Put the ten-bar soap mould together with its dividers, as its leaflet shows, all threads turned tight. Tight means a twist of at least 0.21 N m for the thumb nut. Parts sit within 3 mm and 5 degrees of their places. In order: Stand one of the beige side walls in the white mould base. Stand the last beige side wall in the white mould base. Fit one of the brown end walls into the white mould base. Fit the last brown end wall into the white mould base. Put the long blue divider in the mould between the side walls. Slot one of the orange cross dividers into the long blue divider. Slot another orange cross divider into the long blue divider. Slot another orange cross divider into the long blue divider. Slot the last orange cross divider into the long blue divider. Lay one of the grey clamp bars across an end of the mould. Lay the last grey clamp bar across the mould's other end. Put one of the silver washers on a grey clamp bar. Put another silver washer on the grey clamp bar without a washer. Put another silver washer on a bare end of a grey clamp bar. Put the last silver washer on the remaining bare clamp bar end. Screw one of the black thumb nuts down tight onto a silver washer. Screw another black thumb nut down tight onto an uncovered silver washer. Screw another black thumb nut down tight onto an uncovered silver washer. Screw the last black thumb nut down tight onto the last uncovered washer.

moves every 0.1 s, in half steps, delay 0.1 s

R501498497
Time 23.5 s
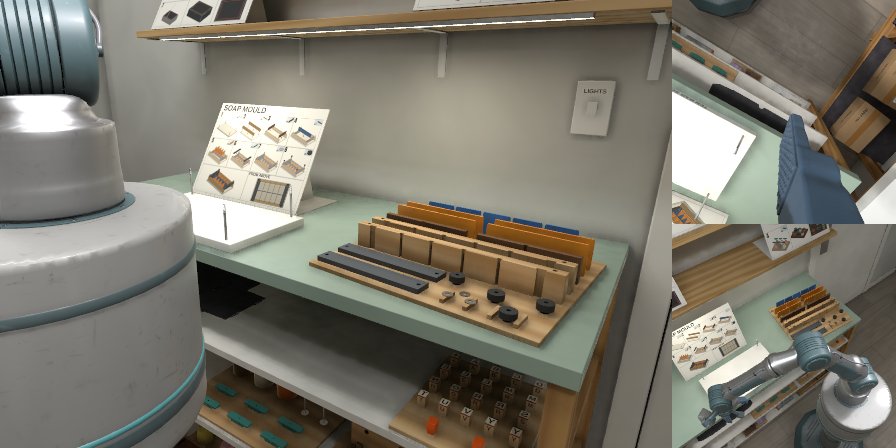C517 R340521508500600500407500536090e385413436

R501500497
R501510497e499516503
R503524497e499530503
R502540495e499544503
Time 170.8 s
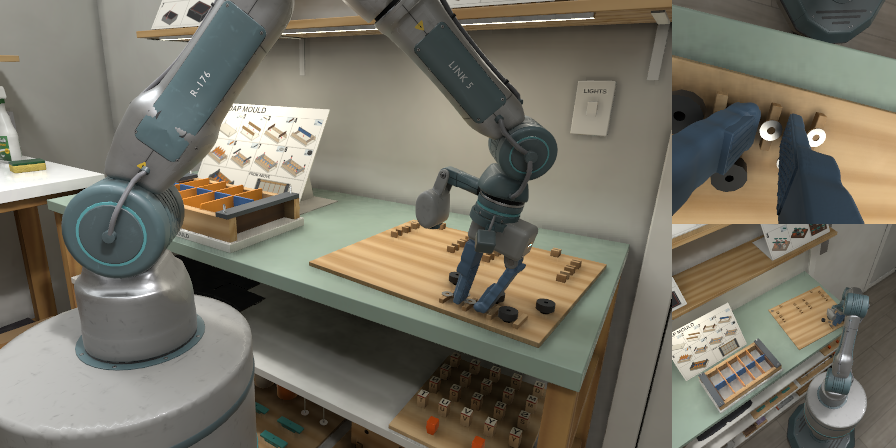C517 R552585420483597516426477563021e489462404

hold
hold
R497500500499500498493
hold
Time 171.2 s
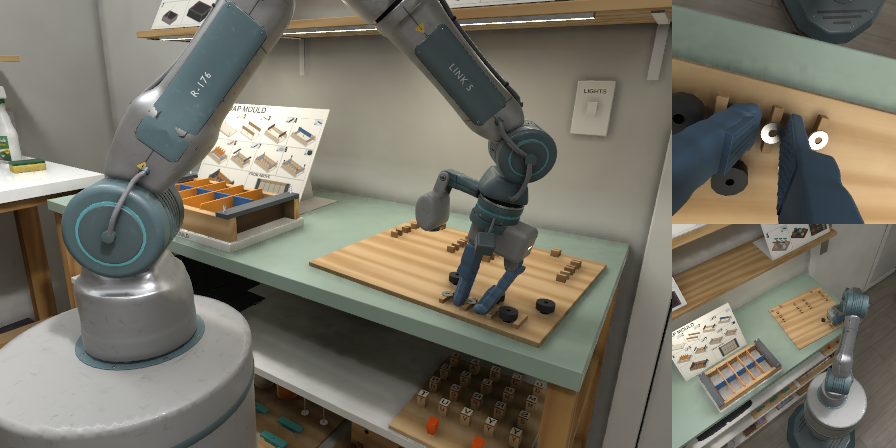C517 R552585420483597515426477564020e489462405

hold
hold
R499496498
R499486498
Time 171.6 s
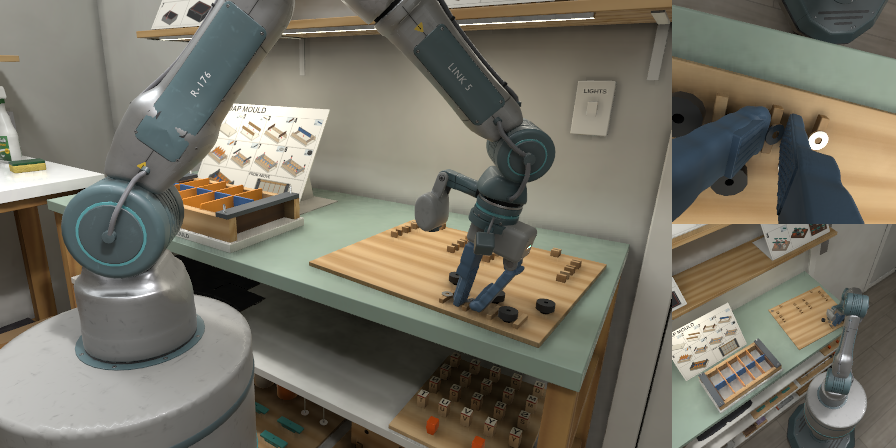C517 R552585420483597515426478564013e489462405

R497476500
R497472500
R497478500
R499488498
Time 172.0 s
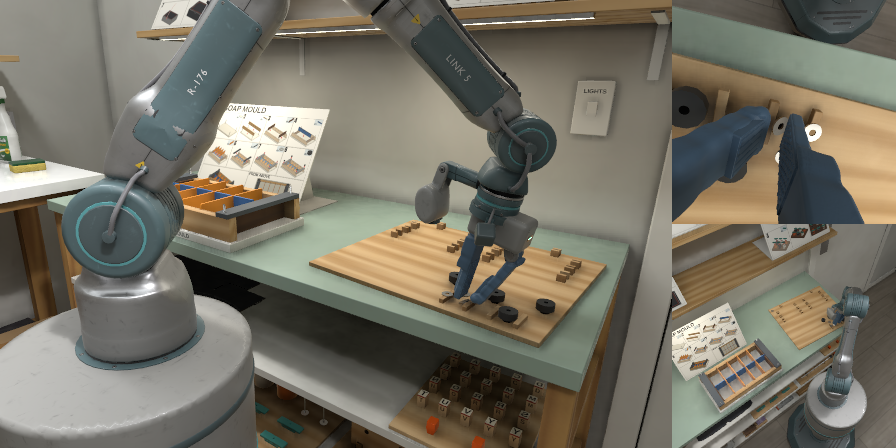C517 R552581420484598515426478564013e487461404

R499494498
hold
hold
R497496500
R494492502502500499505
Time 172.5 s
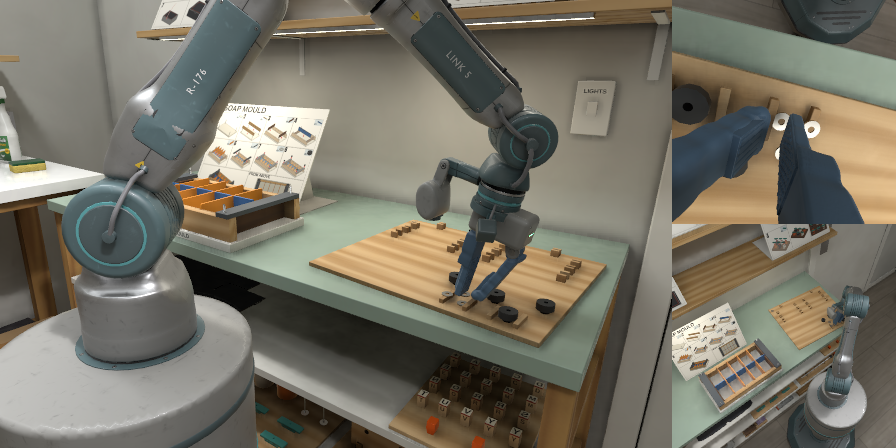C517 R552580420483597515426478564013e487460404

R478490517
R460492530500500500508
R459496533
R470500523
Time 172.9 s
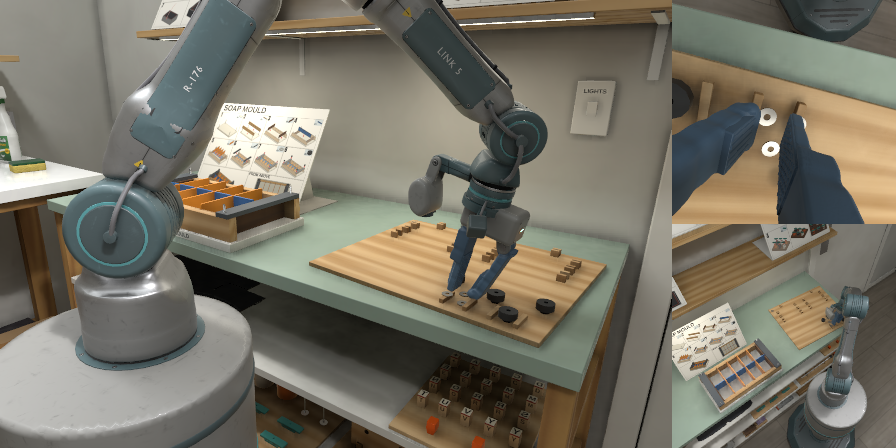C517 R548579423484597515426478564021e484458406

R484502512
hold
hold
hold
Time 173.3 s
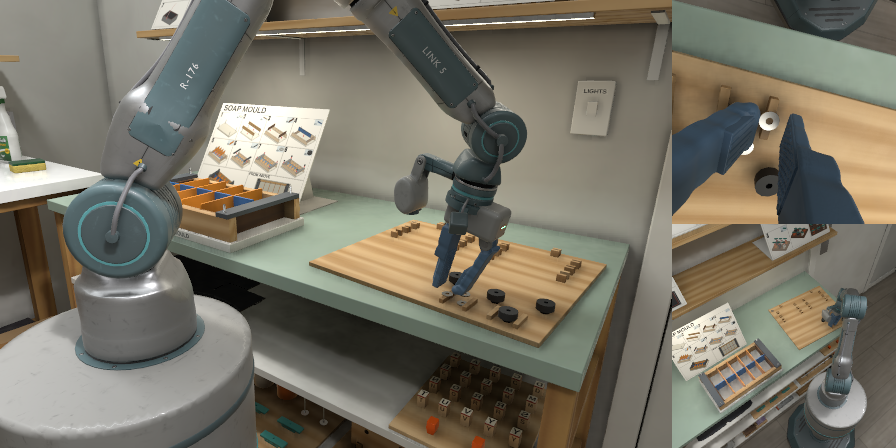C517 R544580427484597515426478564021e482457407

R497510500
R496522501
R496524501
R499516498
R497508497
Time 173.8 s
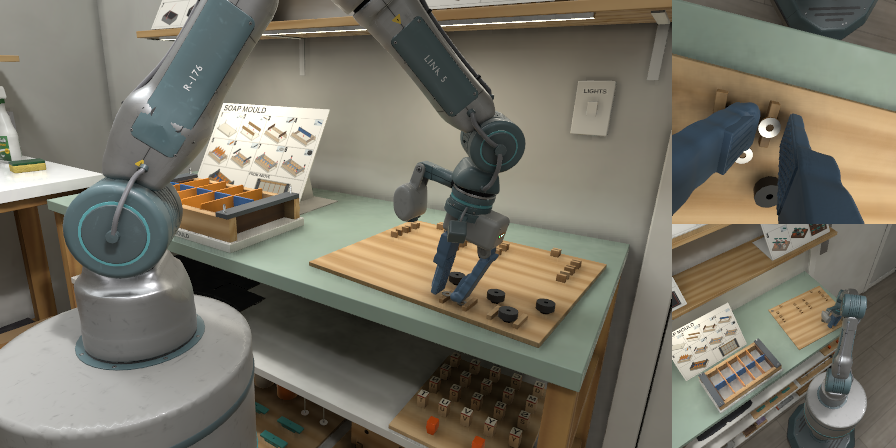C517 R544584427483597515426478564021e484459407

R497504497
hold
hold
R497502500501502502493
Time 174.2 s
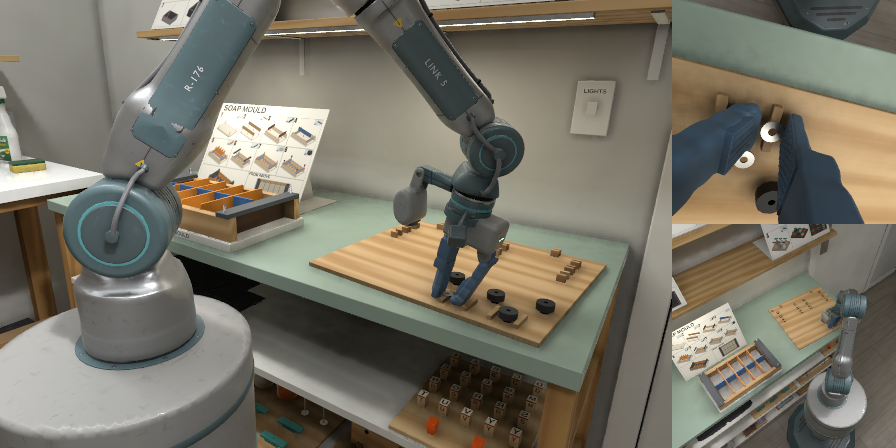C517 R544585427484598515426478564020e484459407

hold
hold
R496502498500500500500
R497498500
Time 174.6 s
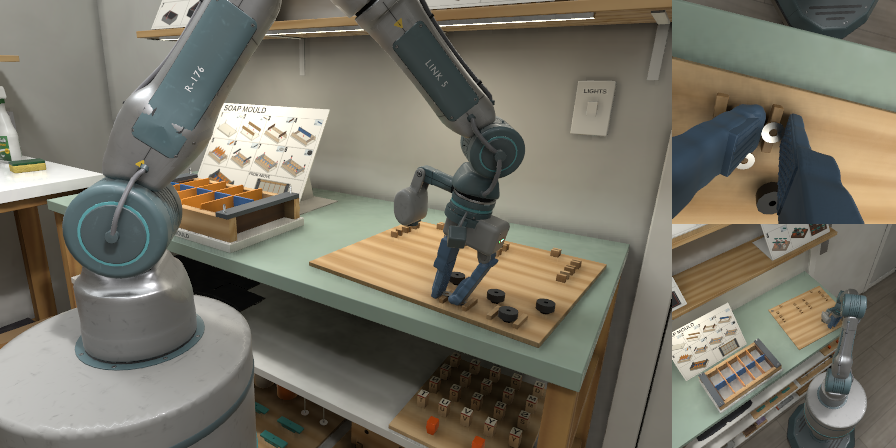C517 R544585427484597516427477564017e485459407

R497488500
R497478500
R497472497
R497478497
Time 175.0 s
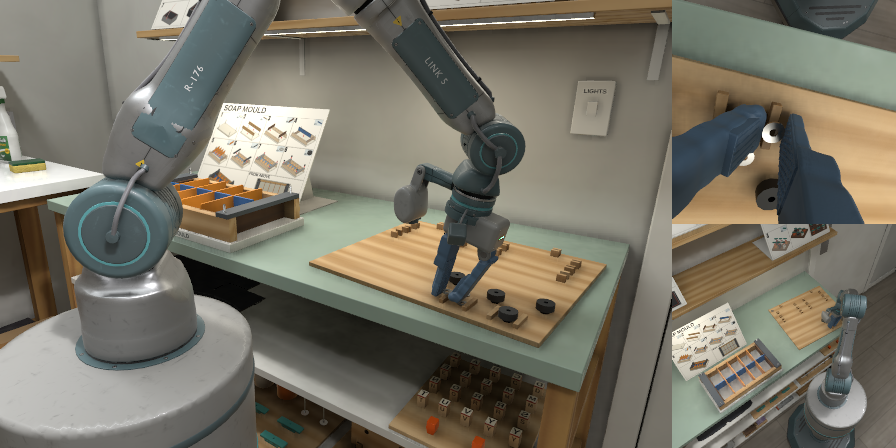C517 R544583427484597515427478564016e483458407

R499486498
hold
hold
hold
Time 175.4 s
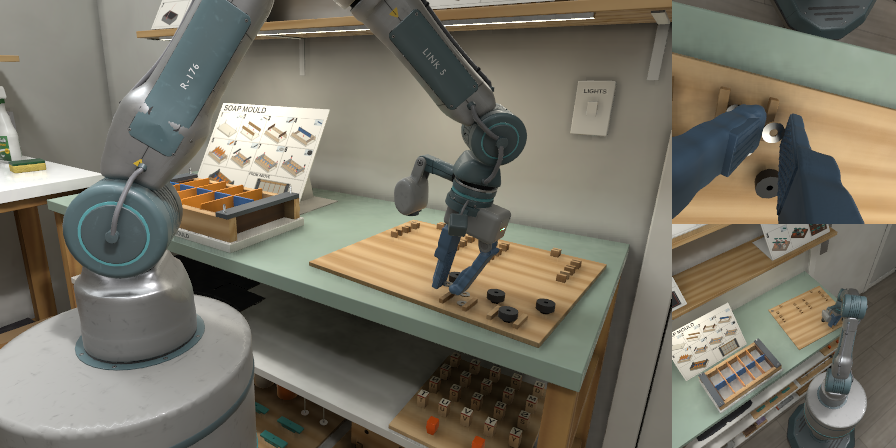C517 R544581427484597515427478564016e482457407

R497490500
R493480501
R472470517
R446468532
R417470551
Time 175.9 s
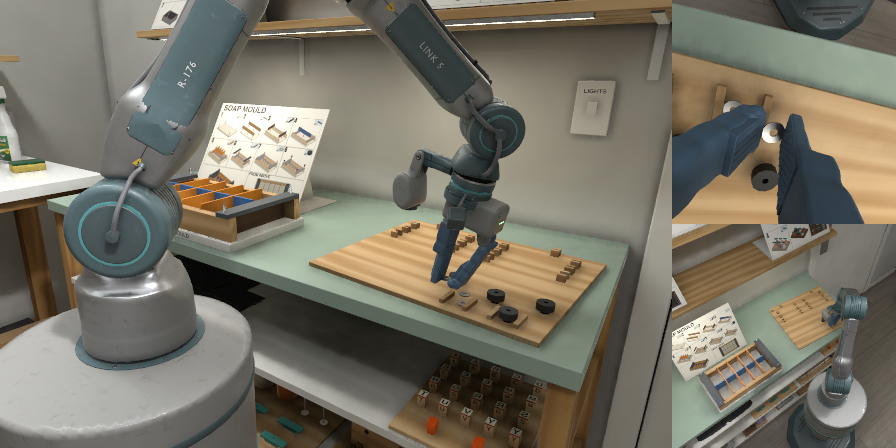C517 R541577429484597515427478564016e476454408

R401474560
R394476567
R391476567
R391476567
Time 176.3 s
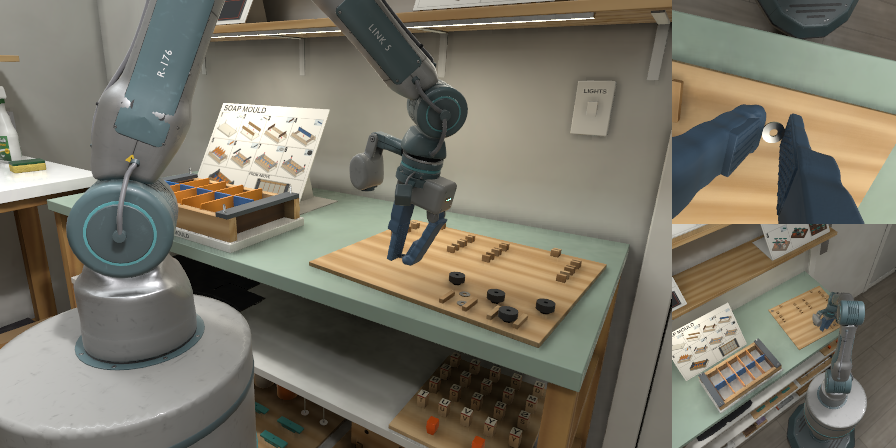C517 R522572441485598515427479564016e459448410

R391476567
R392478568
R391478567
R391476567
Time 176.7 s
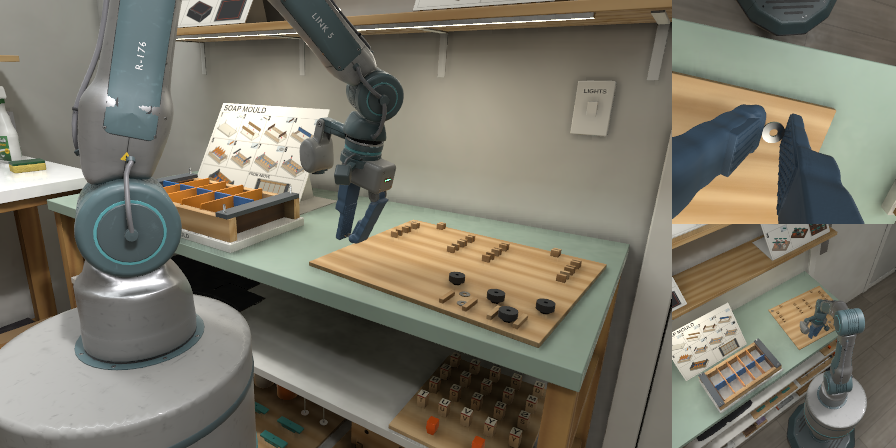C517 R500568455485598515427479564016e444445409

R392476568
R392476568
R392478568
R392476568
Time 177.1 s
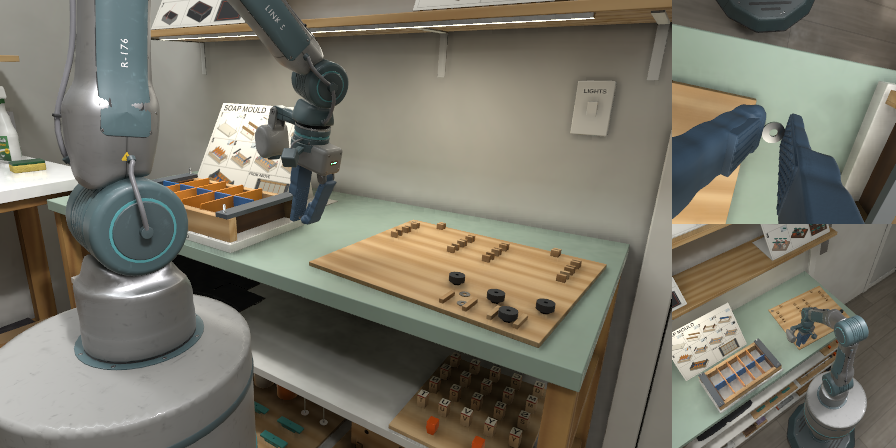C517 R478564469485598515426479564016e434443405

R392476568
R391480570
R391484570
R391490570
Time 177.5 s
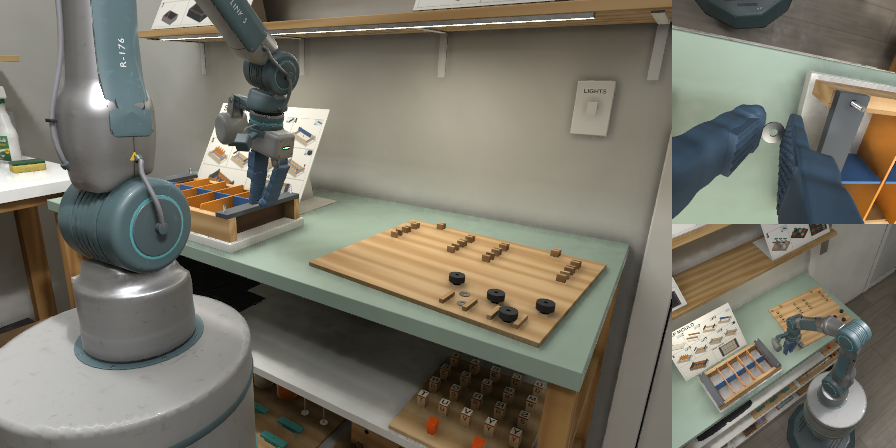C517 R456560483485598515426479564016e432443403

R391494570
R391496570
R391498570
R391498570
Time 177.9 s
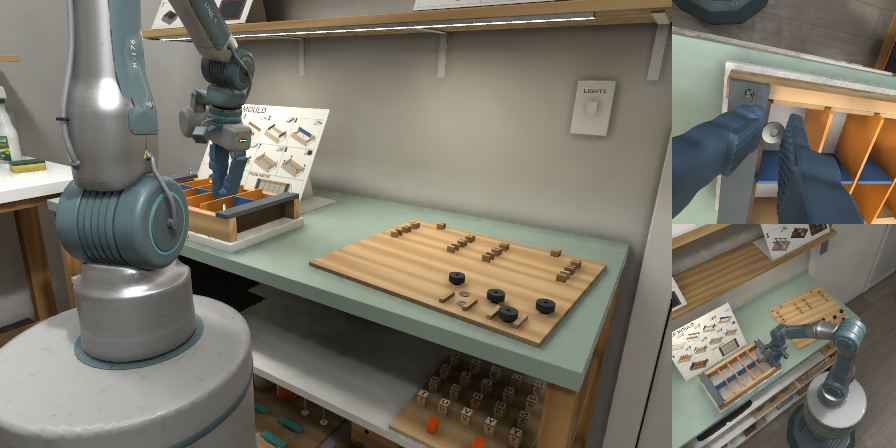C517 R437559495485598515426479564016e432444408

R391498570
R392498571
R391498570
R391498570
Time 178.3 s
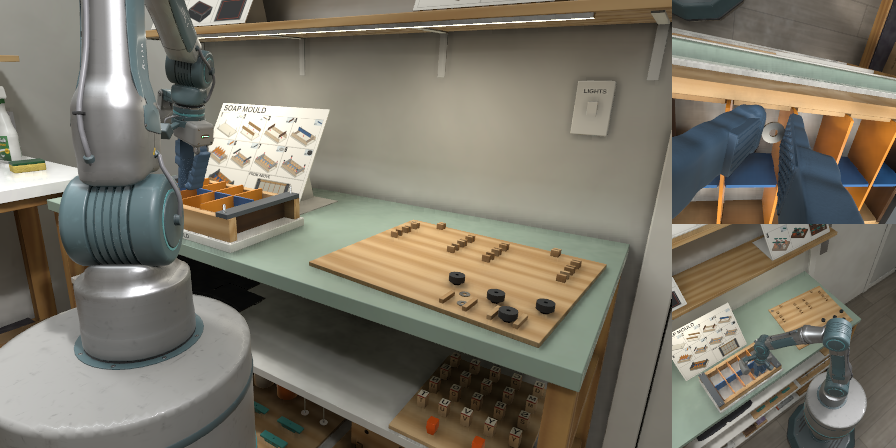C517 R412559511484598515427478564016e428446423

R391498570
R392498571
R392498571
R391498570
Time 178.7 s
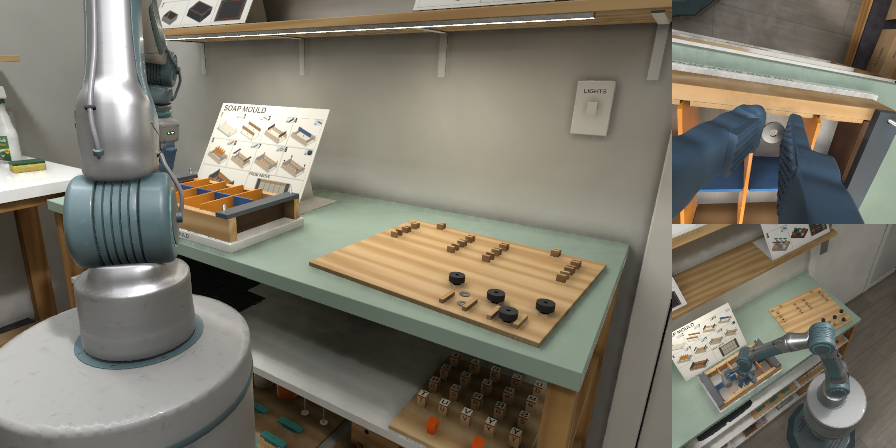C517 R390559525484598515427478564016e420451437

R394498567
R404502563
R417506554
R448516535
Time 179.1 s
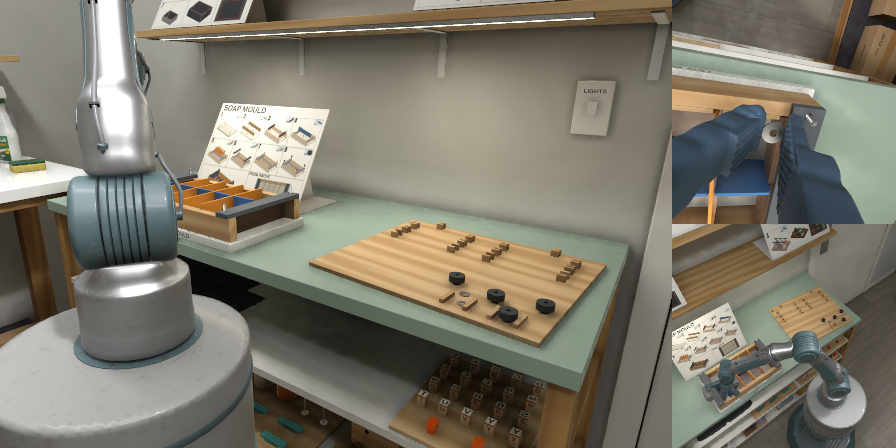C517 R369560538484598515427478564016e411458449

R478522514
R498516501
hold
hold
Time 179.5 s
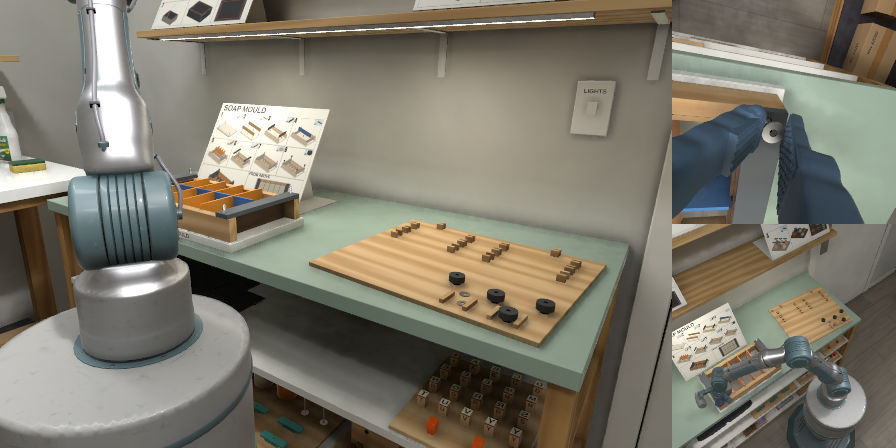C517 R364563541483597515427477564016e409460452

hold
hold
R502498499
R504498499
hold
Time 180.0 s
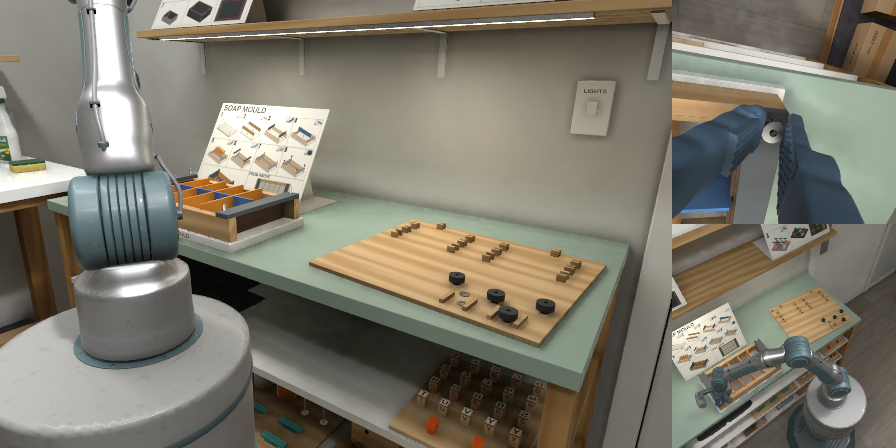C517 R365563542483597515427477564016e409460452

hold
R502496496
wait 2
R500498497
R502500496
hold
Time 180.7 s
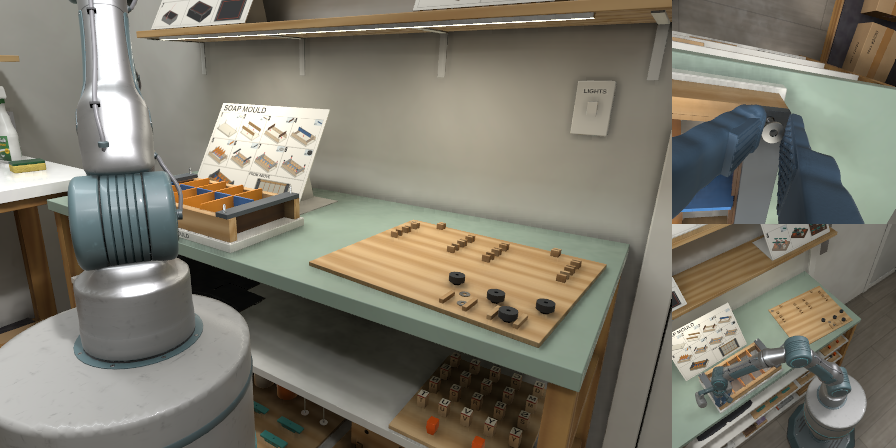C517 R365563541483597515427477564016e409460452

hold
R500500497
R500504497
R500506497
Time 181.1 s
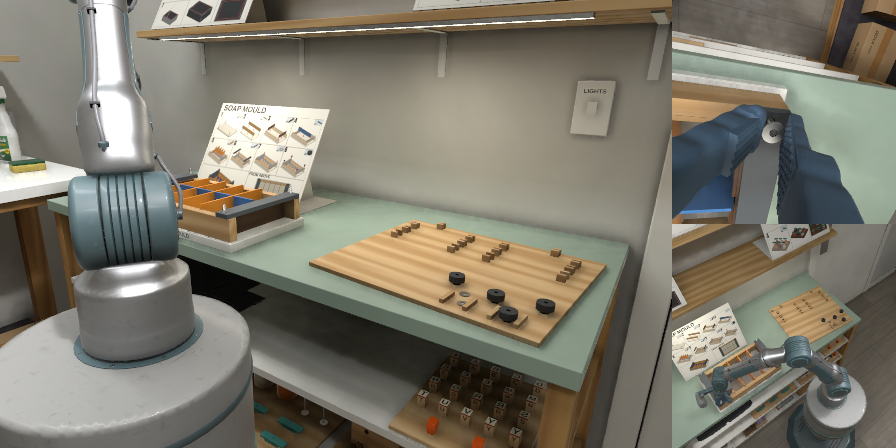C517 R365564541483597515427477564016e409460452

R503506497
R503506497
R502508499
R500504497
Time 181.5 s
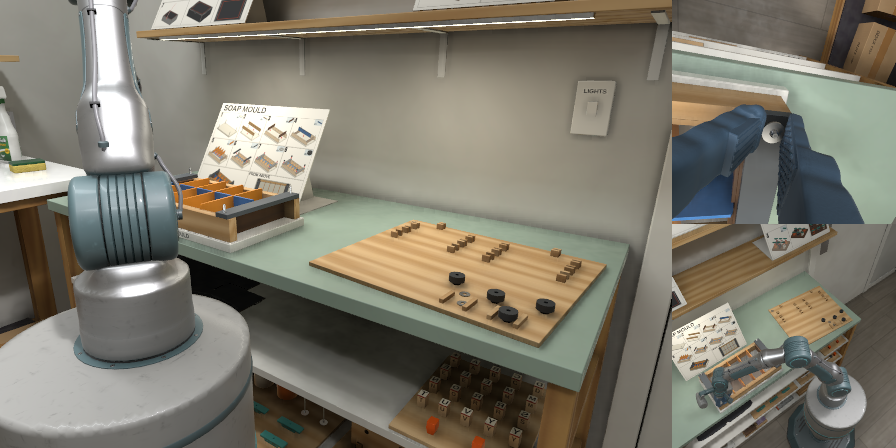C517 R365566541483597515427477564016e409461453

hold
hold
hold
R500496497501500502510
R502496499501500502504
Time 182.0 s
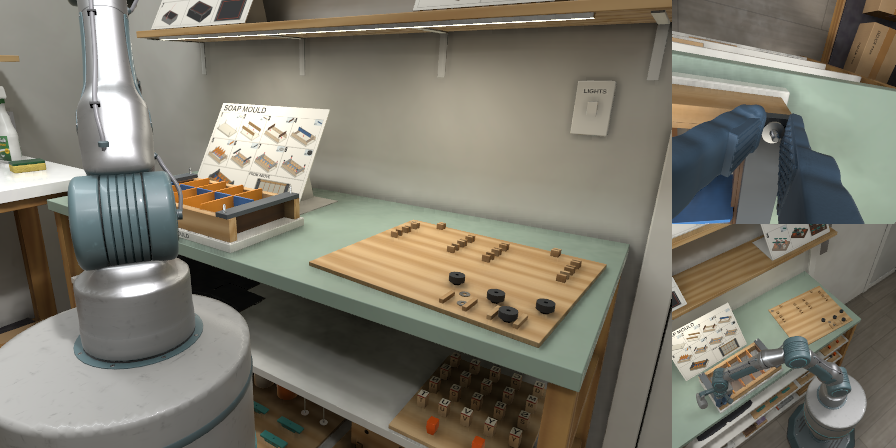C517 R365567541483597515427477564016e409461453

hold
hold
R500488497
R499466498
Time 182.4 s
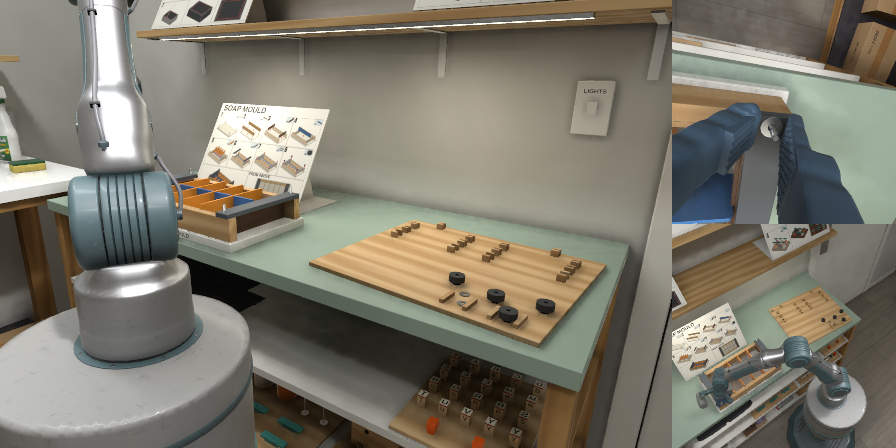C517 R365567541483597516427477564021e409460453

R513450497500494500500
R543454494499484498500
R577468492499474498500
R605486488498464497500
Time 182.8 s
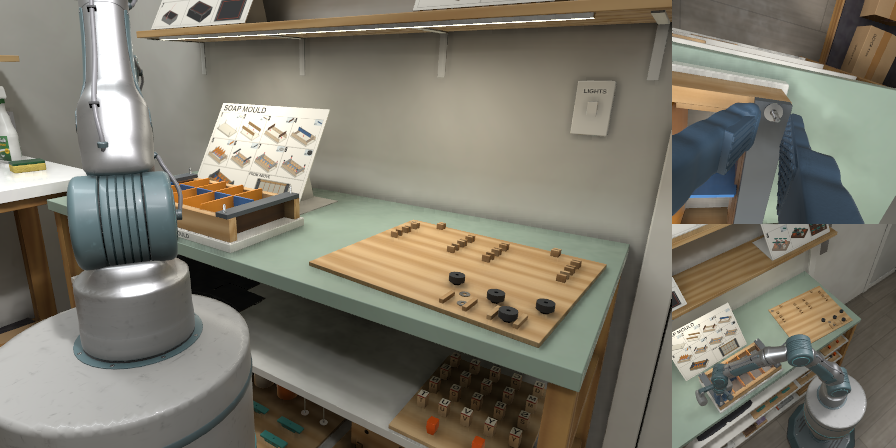C517 R370558541482597514422477559021e413458450

R622496484498458497500
R627498485498456497500
R627498484498456496500
R626498484498456496500
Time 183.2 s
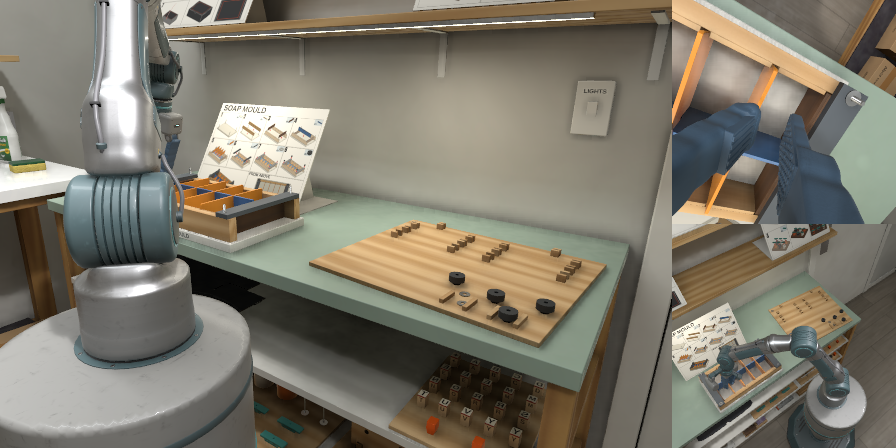C517 R394558539481598508408479534021e423455448

R627500484498456494500
R628500483499456494500
R627500486499456494500
R629500486500456496500
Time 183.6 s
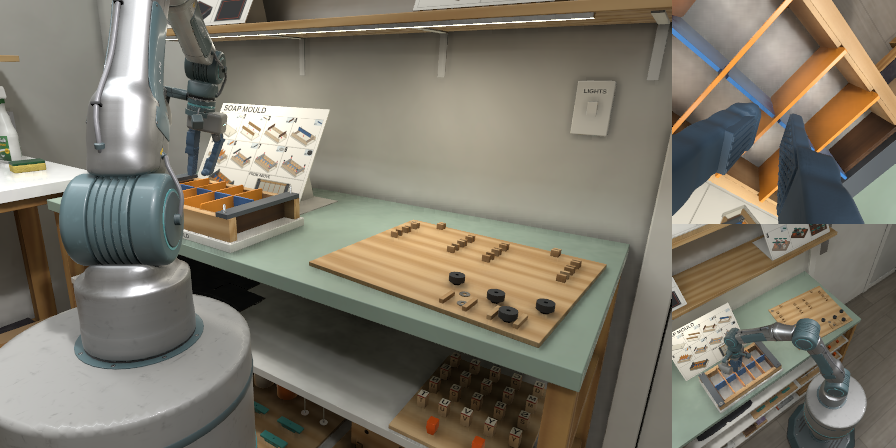C517 R420558536481598502402481504021e432455448

R630500486498456494500
R629500486498456494500
R627500488501456494500
R629500485501454494500
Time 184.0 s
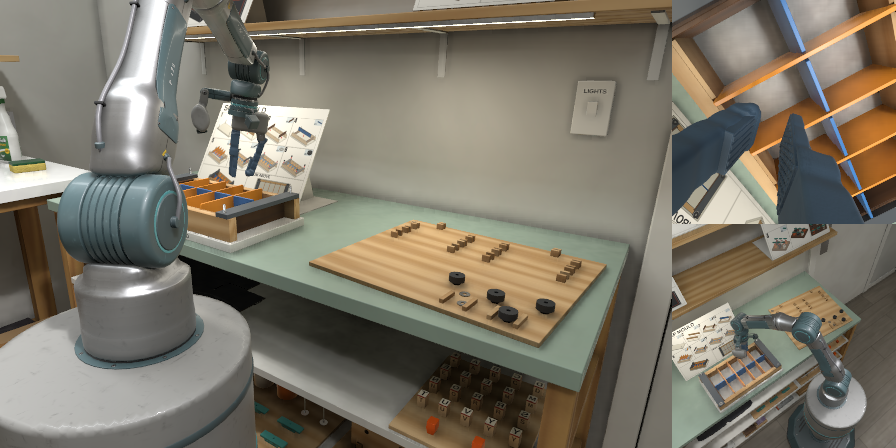C517 R446558534484599496405484473021e441457451

R628500487502454494500
R629500487500456494500
R628500487500456496500
R628500487500456496500
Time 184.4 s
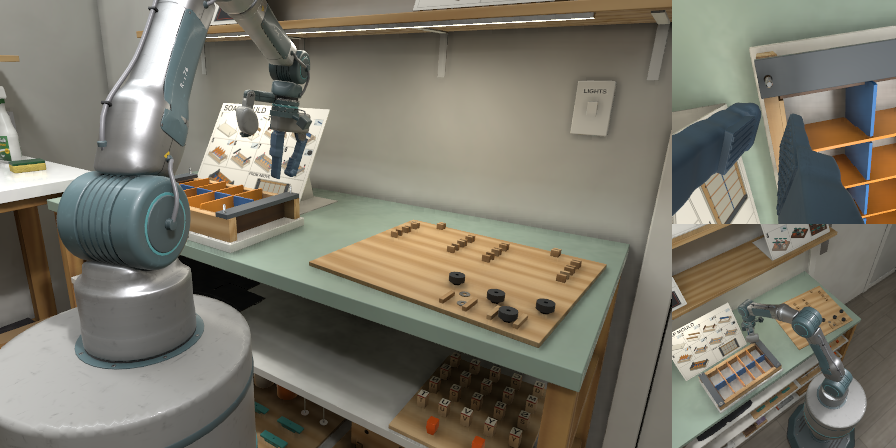C517 R469559532488599494416486448021e448459452

R628500487504456495503
R628500489504456495500
R629500488503456494500
R627500489503456495500
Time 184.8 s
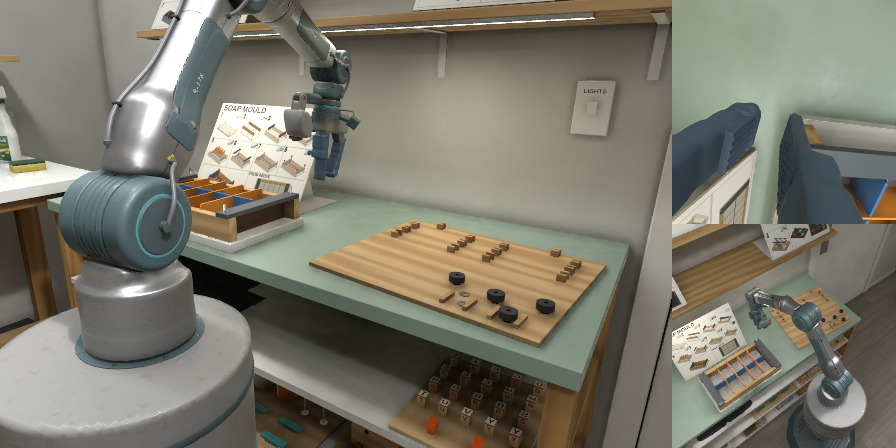C517 R495559529492599492436489424023e459464454

R628500489504456495500
R628500490504456495500
R627500490503456496500
R625500490503456497500
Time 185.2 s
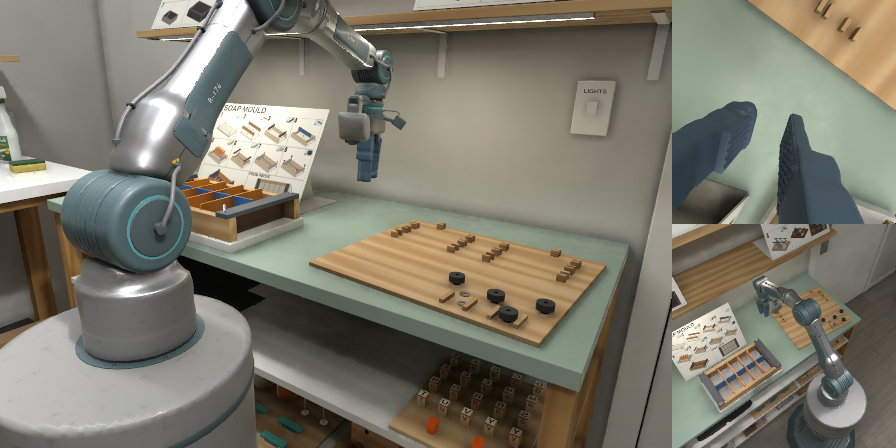C517 R524559527496600493466492406024e474473457

R618514489503458497500
R605540492503464497500
R574568494504474497500
R534588497
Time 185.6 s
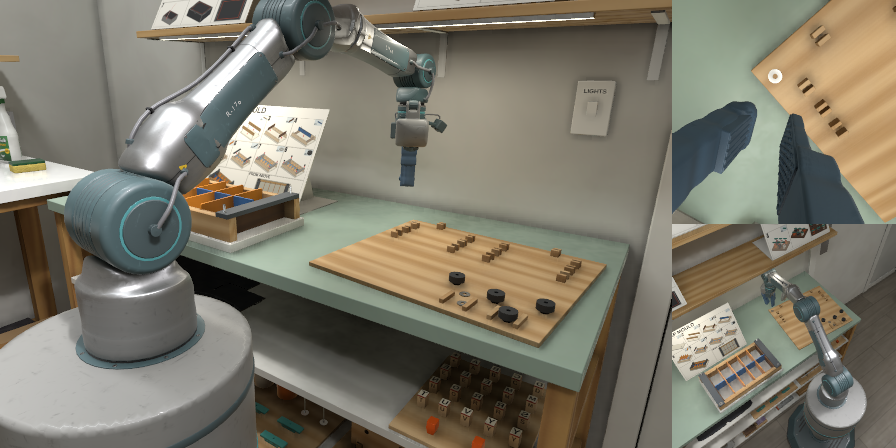C517 R545563525498600494491494401024e484481459

R504580500502496498500
R496558500
R496530500
R498512500
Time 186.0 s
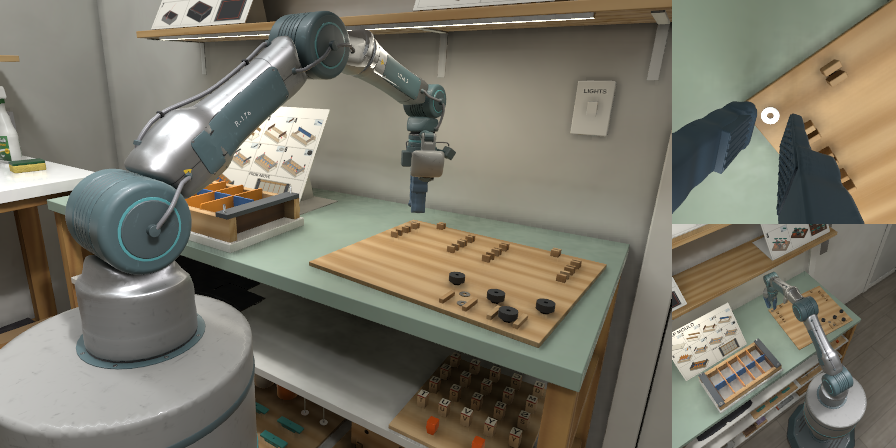C517 R550579525499600495497495400024e488488462

hold
hold
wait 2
R496496498
R494496498
